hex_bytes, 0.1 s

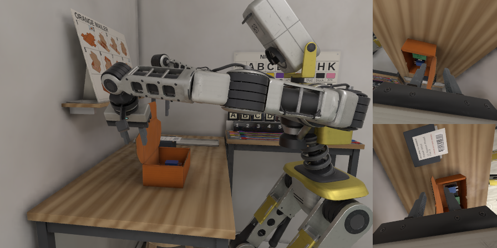R -109 131 968, -2 100 0, 99 2 -13, 44. L -149 171 663, 5 85 53, -99 -2 13, 43. Base. Camera 349, 0 18 98, 100 -1 0

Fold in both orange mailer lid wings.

80A7F988C800800800A27804802893800800800A32800800800
